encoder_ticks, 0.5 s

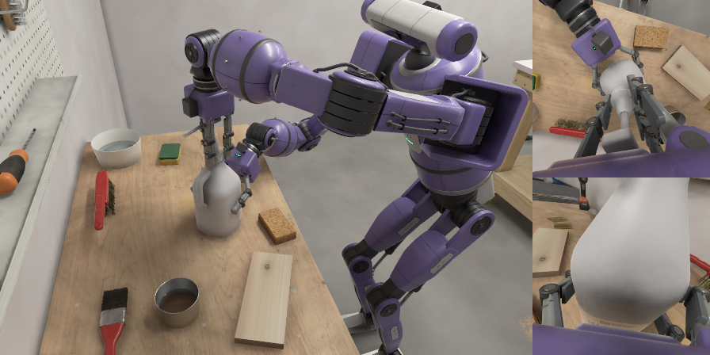R joints 49 33 -19 116 -140 51 2, 644 26 85, 66 66 -36, 71 -70 0, 108. L joints 132 49 -85 78 -71 92 -96, 640 16 238, 0 0 -100, -44 90 -1, 34. Torso joints 421. Camera 728 825 732, -22 -79 -58, -97 26 1
2600,2424,1836,3371,450,2623,2067,108,3547,2608,1084,2938,1237,3099,953,34,421

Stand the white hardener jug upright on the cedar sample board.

2605,2439,1833,3361,489,2608,2042,97,3546,2606,1084,2935,1235,3102,934,71,421
